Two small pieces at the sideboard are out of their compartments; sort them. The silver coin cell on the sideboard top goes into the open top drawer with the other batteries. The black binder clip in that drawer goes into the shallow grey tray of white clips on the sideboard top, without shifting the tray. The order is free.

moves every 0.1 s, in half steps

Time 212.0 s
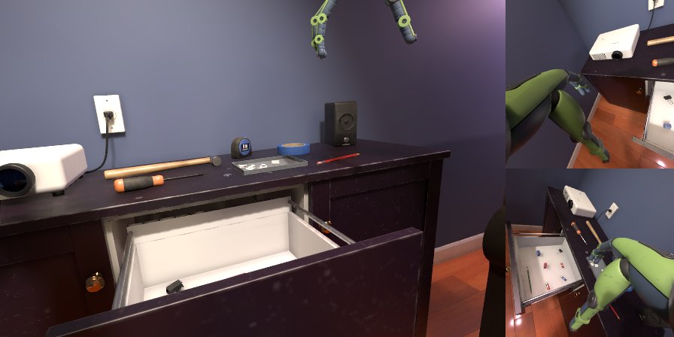C513 R550479371500600500410500543118t515472641i523610644m506610644e618396283 L439479298500600500590500457118t515527641i523390644m506390644e507408202

R502498498t500501500 L502498498
R496502500500502500500t500506502i500494500m500494500
R487508506500504500500t500511502i500488500m500488500
R468520516500512500500t500511504i500488500m500488500
R449532528498520498500t500512501i500488500m500488500
R430546539498526498500t500510500i500488500m500488500
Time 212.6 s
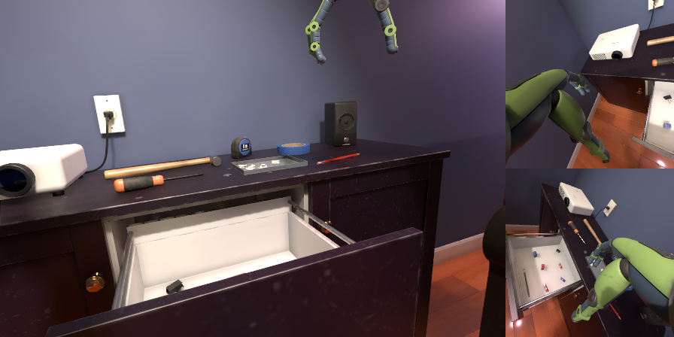C513 R546482373500600499412501548097t515485645i523597644m506597644e616396287 L440479298500600500590500457118t515527641i523390644m506390644e507408202

R415556547498530496500t500506498i500488500m500488500
R408562551498534496500t500505499i500488500m500488500
R404564554498536498500t500506501i500488500m500488500
R402564554498536498500i500488500m500488500
R402566554500536498500t500508499i500495500m500494500
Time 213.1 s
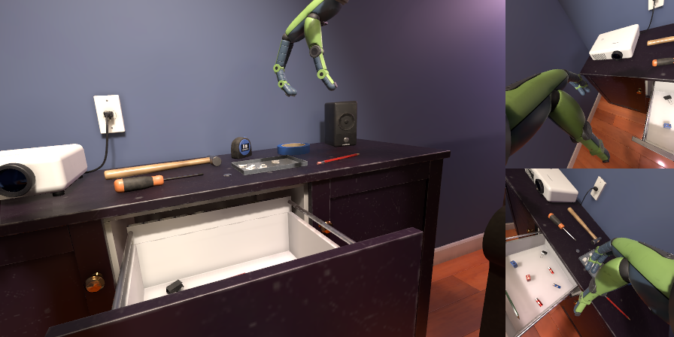C513 R529494383503600496425505566072t515493645i523579644m506580644e604400307 L439479298500600500590500457118t515527641i523390644m506390644e507408202

R402564554500536498500t500506500i500495500m500495500
R402564554500536498500t500510501i500497500m500497500
R404564556500536498500t500508501i500499500m500499500
R402566556500536496500t500507502i500494499m500496499
R404566556500534496500t500502500i500499500m500499500
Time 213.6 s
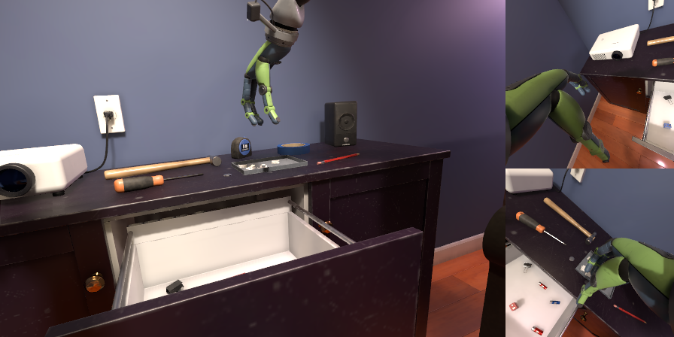C513 R506509397503600492447508584051t515506646i523572644m506573644e588411327 L439479298500600500590500457118t515527641i523390644m506390644e507408202

R408566553500534496500t500504501i500498500
R419564550500530498500t500513501i499494498m500497499
R433566544500524498500t499501500i500501500m500501500
R454564536500516498500t499499499m500501500
R471560528
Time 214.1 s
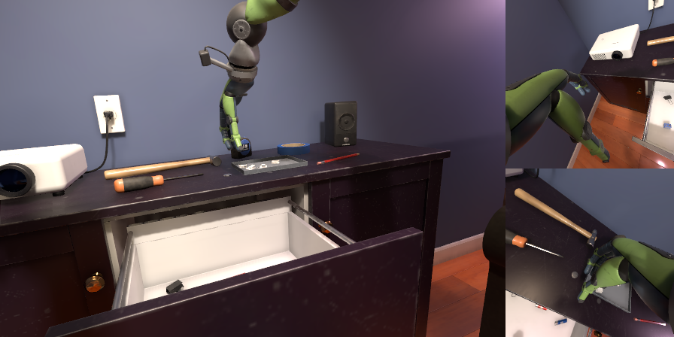C513 R490524407504599490465511593044t515512647i523570643m506571643e569425338 L439479298500600500590500457118t515527641i523390644m506390644e507408202

R486548520502504500500
R493532511t500499500i500501500
R497518506
hold
hold
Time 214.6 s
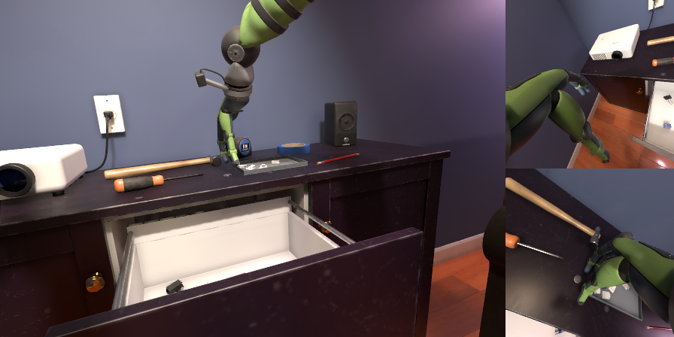C513 R488531410504599490467511594047t515510646i523572644m506572643e564429341 L439479298500600500590500457118t515527641i523390644m506390644e507408202

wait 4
R502494496
hold
R502494496
hold
hold
R500498496
